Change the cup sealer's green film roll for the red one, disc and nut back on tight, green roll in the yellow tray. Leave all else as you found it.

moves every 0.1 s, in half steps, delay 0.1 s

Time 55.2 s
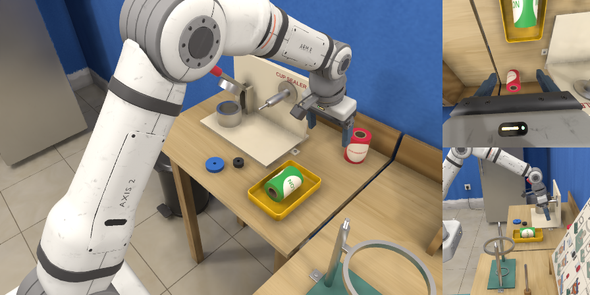C542 R557639411519597517435500576087e483544345

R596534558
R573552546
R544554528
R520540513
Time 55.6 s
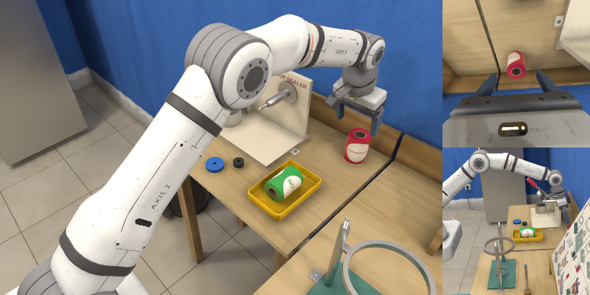C542 R578647423519597516436500576087e499565356

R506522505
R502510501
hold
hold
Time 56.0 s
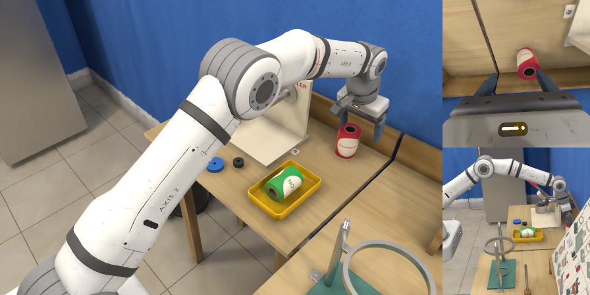C542 R580651424520597516436500576087e500567357

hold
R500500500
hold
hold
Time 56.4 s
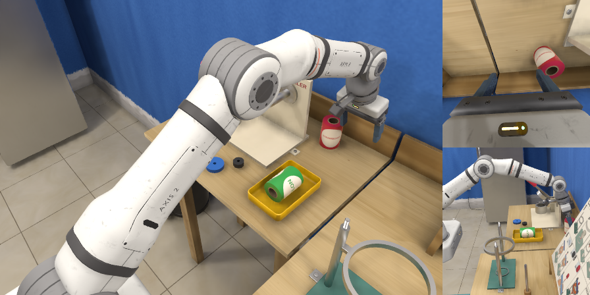C542 R580651424520597516436500576087e500567357

R500500500
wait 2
R496498505503492500500
R492498511504482498500
R483498522507464498500
